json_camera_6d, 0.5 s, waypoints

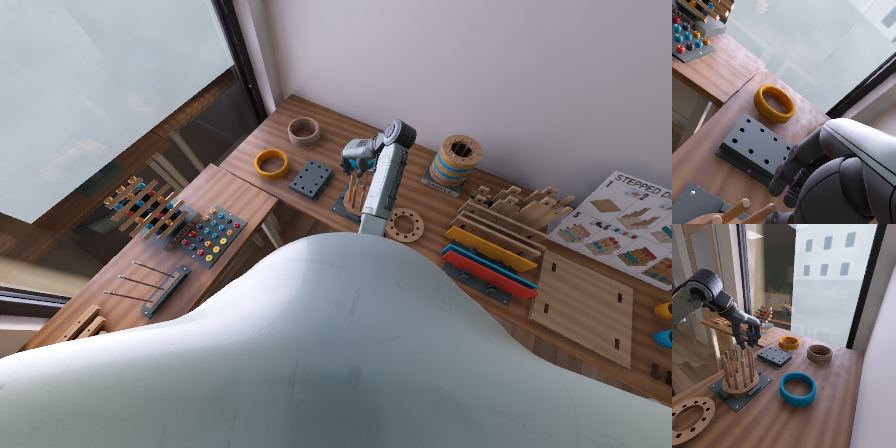R 67 -193 884, 2 42 91, -81 -52 26, 16, tips 19 39 149, 31 74 150, 8 74 150, -13 48 80. Base. Head 5 64. Camera 1712, 0 -44 -90
{"arm": {"position": [0.067, -0.193, 0.884], "rotation": [-0.580, 0.745, -0.330, -0.814, -0.520, 0.258], "gripper": 0.016, "thumb": [0.019, 0.039, 0.149], "index": [0.031, 0.074, 0.150], "middle": [0.008, 0.074, 0.150], "ring": [-0.013, 0.048, 0.080]}, "base": [0.000, 0.000, 0.000], "head": [0.094, 1.119]}

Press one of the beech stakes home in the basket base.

{"arm": {"position": [0.067, -0.203, 0.864], "rotation": [-0.580, 0.745, -0.331, -0.815, -0.519, 0.258], "gripper": 0.016, "thumb": [0.019, 0.039, 0.149], "index": [0.031, 0.073, 0.150], "middle": [0.008, 0.073, 0.150], "ring": [-0.013, 0.048, 0.079]}, "base": [0.000, 0.000, 0.000], "head": [0.094, 1.119]}
